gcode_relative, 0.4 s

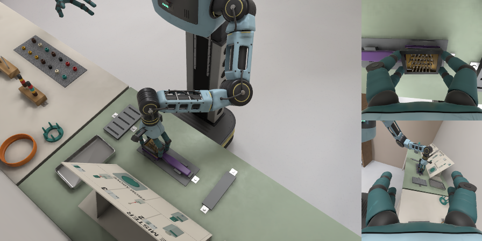R 340 -314 1146, 21 97 -15, 89 -12 43, 112, tips 19 -66 131, 19 66 131, -19 66 131, -19 -66 131. L 515 204 898, 11 9 -99, 0 -100 -9, 71, tips 19 43 131, 19 -45 131, -19 -44 131, -19 43 131. Base. Camera 891 668 1920, -42 -37 -83, -63 78 -3

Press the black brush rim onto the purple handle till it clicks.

T2 G91 G1 X3.4 Y3.0 Z-3.8 A-3.0 B4.1 C-0.7 S56.7
T2 M100 (thumb) 0.0 1.1 1.0
T2 M100 (index) 0.0 0.0 1.0
T2 M100 (middle) 0.0 -0.9 1.0
T2 M100 (ring) 0.0 1.1 0.0
